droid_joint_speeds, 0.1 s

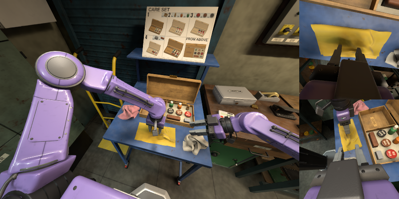R joints 108 71 69 121 -28 -54 -46, 433 -111 970, 2 80 -60, 100 -2 1, 38. L joints 131 17 42 112 -41 -59 82, 430 73 867, 0 0 -100, 0 -100 0, 46. Torso joints 691. Base. Camera 130 22 1411, 69 20 -69, 27 -96 0

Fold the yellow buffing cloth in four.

[-0.08, 0.07, 0.05, -0.02, 0.18, 0.01, -0.22, 0.60, -0.04, -0.05, -0.01, -0.07, 0.05, 0.01, 0.15, 0.52, 0.000, 0.000, 0.000, 0.00]
